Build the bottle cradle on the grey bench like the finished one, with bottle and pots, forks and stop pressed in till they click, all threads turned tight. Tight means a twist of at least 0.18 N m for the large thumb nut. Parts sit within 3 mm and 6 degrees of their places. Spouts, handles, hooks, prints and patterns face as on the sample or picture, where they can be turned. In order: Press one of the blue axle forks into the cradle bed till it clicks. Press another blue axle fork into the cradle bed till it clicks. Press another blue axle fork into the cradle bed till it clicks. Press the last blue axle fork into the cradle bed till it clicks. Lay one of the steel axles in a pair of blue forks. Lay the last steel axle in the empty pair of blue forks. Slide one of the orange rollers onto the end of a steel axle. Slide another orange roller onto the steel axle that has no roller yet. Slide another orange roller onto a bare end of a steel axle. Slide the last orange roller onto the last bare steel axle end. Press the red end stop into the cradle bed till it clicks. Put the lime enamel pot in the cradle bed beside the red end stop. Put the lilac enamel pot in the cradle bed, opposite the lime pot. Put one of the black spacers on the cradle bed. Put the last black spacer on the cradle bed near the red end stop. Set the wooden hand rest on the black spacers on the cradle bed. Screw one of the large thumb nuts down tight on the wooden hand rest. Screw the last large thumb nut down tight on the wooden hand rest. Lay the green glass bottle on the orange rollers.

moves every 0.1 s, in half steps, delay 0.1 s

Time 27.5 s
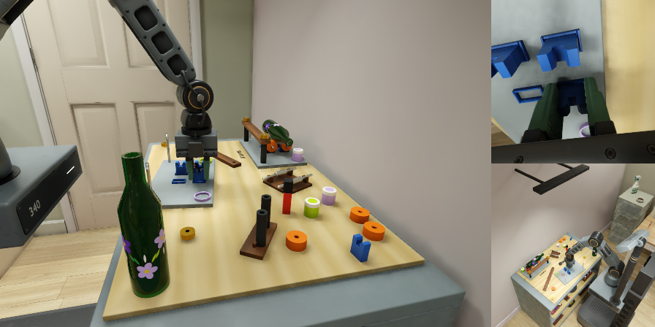C522 R469574404501600501600499509026e422458381

hold
hold
R500498500
R500482500
R500462500
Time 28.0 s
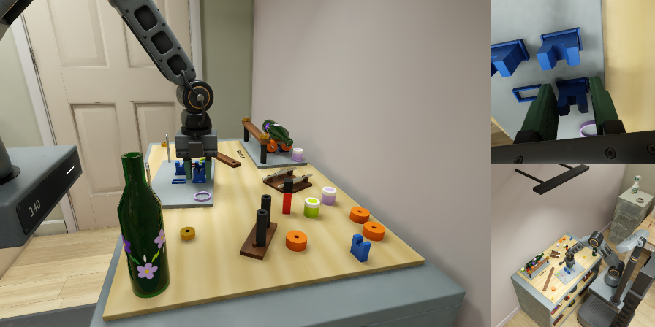C522 R469573403501600500600499509036e421457380

R504444498502508498500
R512438491504518498505
R531438476506528496500
R548444463508532496500
R563458450510536495500
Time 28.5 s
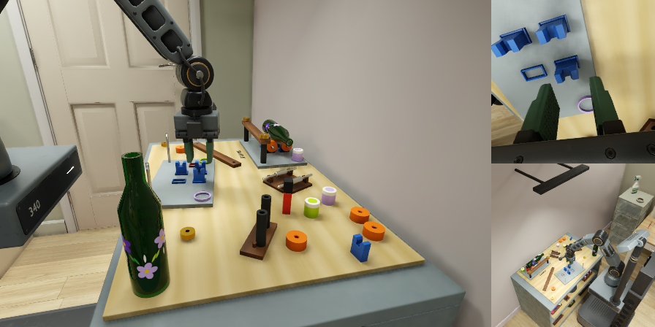C522 R472560401503600503600497497036e415451376

R575468444510538493500
R581482437508538494500
R582490435508536494500
R584496433508536494500
R584502433508536494500
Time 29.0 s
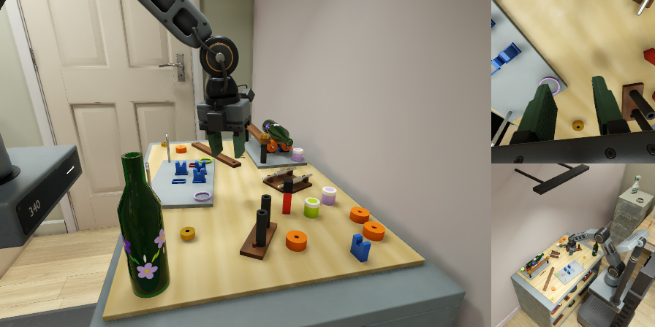C522 R491552386510599509593494464041e420452367

R584506431510538493500
R584510431510536493500
R584512433508536494500
R584516433508538494500
R582520433508538494500
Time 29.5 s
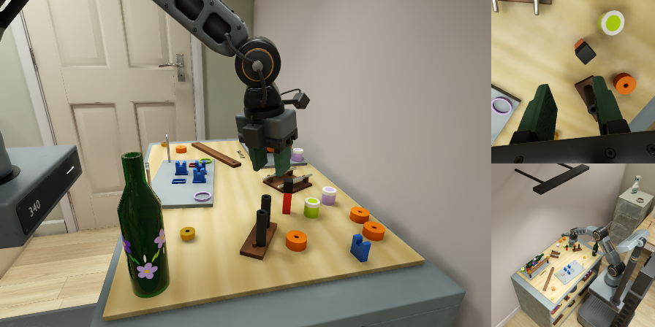C522 R513554368518598512576494436041e431462359

R578522431508536494500
R578526433510536493500
R578528433510538493500
R573530438508536494500
R565528442506534494500
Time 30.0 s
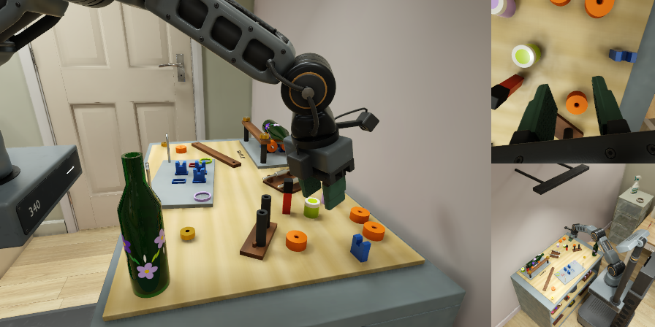C522 R533560350527595512550497414041e443478351

R553526453506528494500
R538520466504520496500
R521512483502512498500
hold
R502500500500500498500
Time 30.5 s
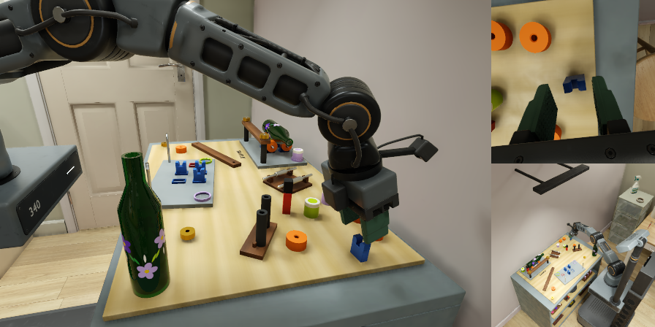C522 R545565339533594510530499405041e448494346

hold
hold
R500518502
R502536502500498500500
R502546502
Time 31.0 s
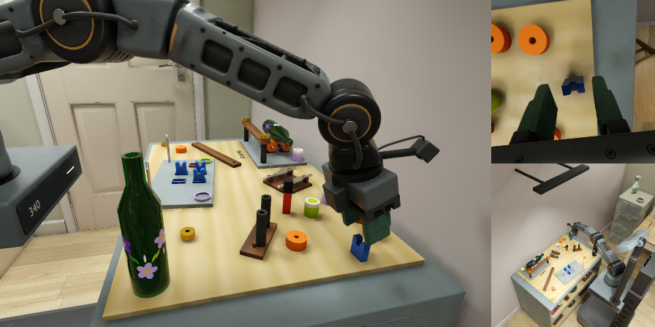C522 R545567339534594510530499405041e449497346

R500542500
R498526500
R500510500
hold
R500500500500500500475
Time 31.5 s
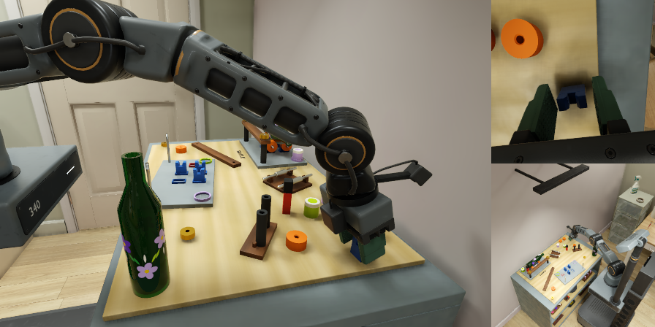C522 R545574339534594510531499405041e450500346

hold
hold
hold
hold
hold
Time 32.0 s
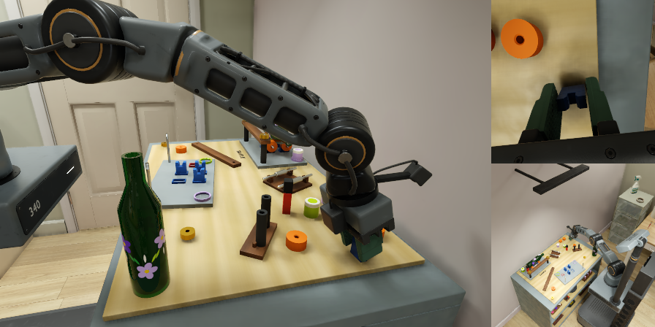C522 R545574339534594510531499405027e450500346

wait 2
R500498500
R498484502500504500500
R494466504500510500500
R481450513500522500500
R463442522500530502500
